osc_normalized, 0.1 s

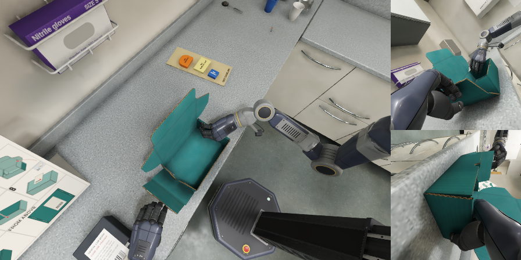R 501 -90 37, 74 -1 -67, 1 100 0, 5, tips 13 35 124, 21 55 126, 4 55 125, -12 57 121, -30 52 109. L 456 247 93, 22 -65 -73, -23 69 -68, 6, tips 15 -36 124, 21 -57 125, 4 -57 125, -12 -58 121, -27 -60 110. Base. Camera 410 200 694, 18 -37 -91, -83 -55 6

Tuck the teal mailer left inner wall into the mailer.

[-0.001, -0.002, -0.037, 0.000, 0.000, 0.000, 1.00, 0.000, 0.000, 0.000, 0.000, 0.000, 0.000, 0.000, 0.000, 0.000, 0.000, 0.000, 0.000, 0.000, 0.000, 0.000, 0.010, -0.093, 0.036, -0.016, -0.003, -0.098, 0.87, 0.000, 0.000, 0.000, 0.000, 0.000, 0.000, 0.000, 0.000, 0.000, 0.000, 0.000, 0.000, 0.000, 0.000, 0.000, 0.000, 0.000, 0.000]
